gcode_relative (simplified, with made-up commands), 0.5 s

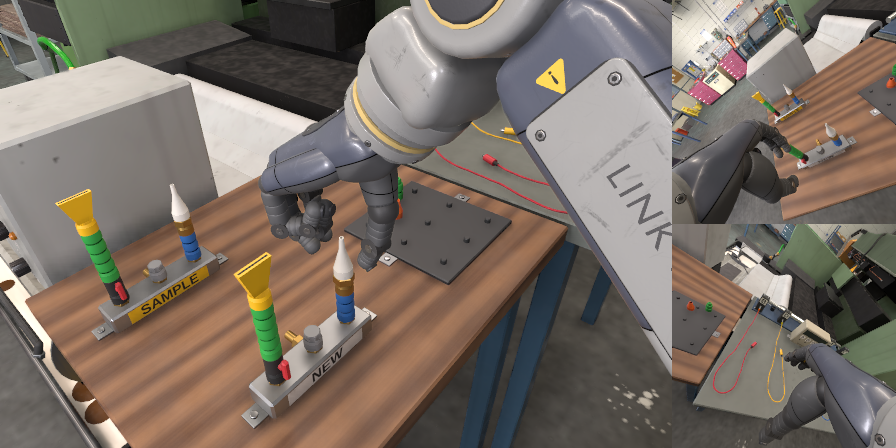R 493 -131 1160, 0 0 -100, 100 0 0, 96, tips 15 -12 123, 21 106 124, 4 106 125, -13 107 122, -28 104 102. L 433 484 1129, 1 -1 -100, -94 -33 -1, 34, tips 15 -22 124, 24 -72 126, 6 -71 125, -10 -40 66, -21 -39 59. Base. Camera 181 642 1369, 68 -42 -60, -56 -83 -5

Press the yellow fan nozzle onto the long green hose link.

M2
